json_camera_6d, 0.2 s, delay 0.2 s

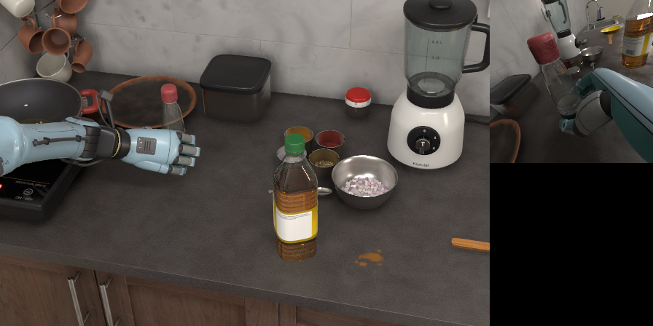R -154 -42 1809, 24 5 97, 97 10 -24, 43, tips 18 25 148, 25 85 149, 5 87 150, -15 83 144, -33 83 130. Camera 2005, -4 -79 -61
{"arm": {"position": [-0.154, -0.042, 1.809], "rotation": [0.110, -0.994, 0.023, 0.966, 0.102, -0.239], "gripper": 0.043, "thumb": [0.018, 0.025, 0.148], "index": [0.025, 0.085, 0.149], "middle": [0.005, 0.087, 0.150], "ring": [-0.015, 0.083, 0.144], "little": [-0.033, 0.083, 0.130]}}

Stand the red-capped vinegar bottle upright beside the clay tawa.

{"arm": {"position": [-0.166, -0.067, 1.854], "rotation": [0.068, -0.997, 0.038, 0.981, 0.059, -0.187], "gripper": 0.029, "thumb": [0.019, 0.037, 0.146], "index": [0.025, 0.079, 0.148], "middle": [0.005, 0.081, 0.148], "ring": [-0.015, 0.083, 0.144], "little": [-0.033, 0.083, 0.130]}}
